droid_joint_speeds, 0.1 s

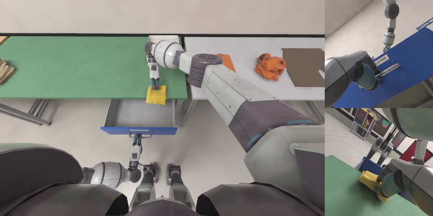R joints 77 -1 -90 36 108 -112 -139, 631 47 847, -26 0 -97, -97 1 26, 0, tips 26 51 152, 30 73 155, 6 68 154. L joints 16 40 -95 87 -97 -101 132, 299 171 677, 93 -1 -38, -38 0 -93, 0, tips 21 -47 153, 27 -65 154, 7 -57 151. Torso joints 555. Base. Head 0 63. Camera 110 0 1514, 45 0 -89, 0 -100 0

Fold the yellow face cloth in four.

[0.00, -0.07, -0.01, -0.14, -0.02, -0.02, -0.08, 1.00, 0.000, 0.000, 0.000, 0.000, 0.000, 0.000, 0.000, 0.000, 0.000, 0.00, 0.00, 0.00, 0.00, 0.00, 0.00, 0.00, 0.99, 0.000, 0.000, 0.000, 0.010, 0.000, 0.000, 0.000, -0.022, 0.000, 0.000, 0.000, 0.000, 0.00, 0.00, 0.00]
